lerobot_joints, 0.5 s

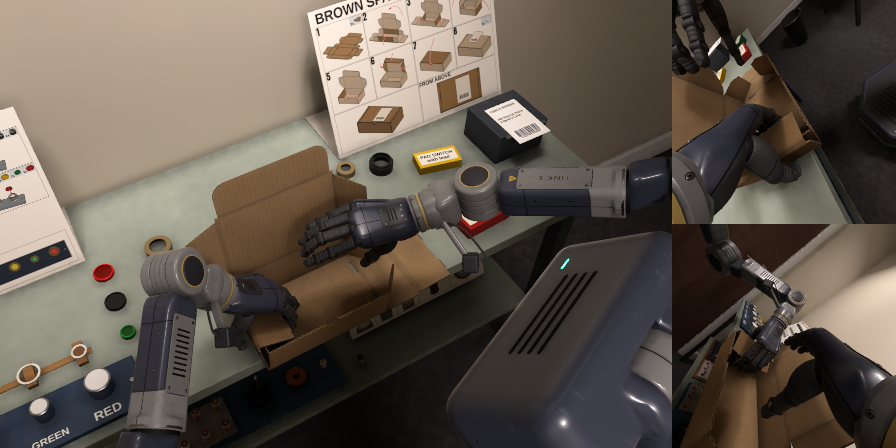R joints 53 96 -106 97 1 27 70, 508 -44 936, 35 52 -78, 5 82 57, 96, tips 15 -13 123, 21 105 124, 4 106 125, -13 106 122, -28 104 102. L joints 31 62 -60 76 82 -90 -55, 511 95 828, 0 5 -100, 2 100 5, 64, tips 15 -8 124, 21 -87 125, 4 -86 125, -13 -88 121, -27 -89 109. Torso joints 467. Base. Camera -47 258 1758, 57 -31 -76, -50 -87 -2
{"right_j1.pos": 52.7, "right_j2.pos": 96.1, "right_j3.pos": -106.0, "right_j4.pos": 97.0, "right_j5.pos": 0.9, "right_j6.pos": 27.2, "right_j7.pos": 69.6, "right_grip.pos": 100, "right_thumb_x.pos": 15.2, "right_thumb_y.pos": -12.7, "right_thumb_z.pos": 122.8, "right_index_x.pos": 21.0, "right_index_y.pos": 105.4, "right_index_z.pos": 124.3, "right_middle_x.pos": 4.5, "right_middle_y.pos": 106.1, "right_middle_z.pos": 125.1, "right_ring_x.pos": -12.8, "right_ring_y.pos": 106.5, "right_ring_z.pos": 121.9, "right_little_x.pos": -27.7, "right_little_y.pos": 104.5, "right_little_z.pos": 102.1, "left_j1.pos": 30.8, "left_j2.pos": 61.7, "left_j3.pos": -59.9, "left_j4.pos": 76.1, "left_j5.pos": 82.2, "left_j6.pos": -89.7, "left_j7.pos": -54.8, "left_grip.pos": 66, "left_thumb_x.pos": 15.0, "left_thumb_y.pos": -7.6, "left_thumb_z.pos": 124.5, "left_index_x.pos": 21.1, "left_index_y.pos": -86.6, "left_index_z.pos": 125.2, "left_middle_x.pos": 4.5, "left_middle_y.pos": -86.2, "left_middle_z.pos": 125.0, "left_ring_x.pos": -12.7, "left_ring_y.pos": -88.1, "left_ring_z.pos": 121.2, "left_little_x.pos": -27.1, "left_little_y.pos": -88.6, "left_little_z.pos": 108.8, "t1.pos": 467.3, "forward.pos": 0.0, "left.pos": 0.0, "turn_left.pos": 0.0}

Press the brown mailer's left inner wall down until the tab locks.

{"right_j1.pos": 52.7, "right_j2.pos": 96.1, "right_j3.pos": -106.0, "right_j4.pos": 97.1, "right_j5.pos": 0.9, "right_j6.pos": 27.2, "right_j7.pos": 69.6, "right_grip.pos": 100, "right_thumb_x.pos": 15.9, "right_thumb_y.pos": -12.7, "right_thumb_z.pos": 122.8, "right_index_x.pos": 20.9, "right_index_y.pos": 105.1, "right_index_z.pos": 124.3, "right_middle_x.pos": 4.5, "right_middle_y.pos": 106.3, "right_middle_z.pos": 125.1, "right_ring_x.pos": -12.8, "right_ring_y.pos": 106.6, "right_ring_z.pos": 121.8, "right_little_x.pos": -27.7, "right_little_y.pos": 104.7, "right_little_z.pos": 102.2, "left_j1.pos": 29.0, "left_j2.pos": 62.7, "left_j3.pos": -60.9, "left_j4.pos": 76.4, "left_j5.pos": 80.2, "left_j6.pos": -89.4, "left_j7.pos": -51.7, "left_grip.pos": 65, "left_thumb_x.pos": 15.0, "left_thumb_y.pos": -8.5, "left_thumb_z.pos": 124.5, "left_index_x.pos": 21.1, "left_index_y.pos": -85.8, "left_index_z.pos": 125.3, "left_middle_x.pos": 4.4, "left_middle_y.pos": -86.5, "left_middle_z.pos": 124.9, "left_ring_x.pos": -12.7, "left_ring_y.pos": -86.3, "left_ring_z.pos": 121.2, "left_little_x.pos": -27.2, "left_little_y.pos": -88.6, "left_little_z.pos": 108.8, "t1.pos": 467.3, "forward.pos": -0.1, "left.pos": 0.0, "turn_left.pos": 0.0}
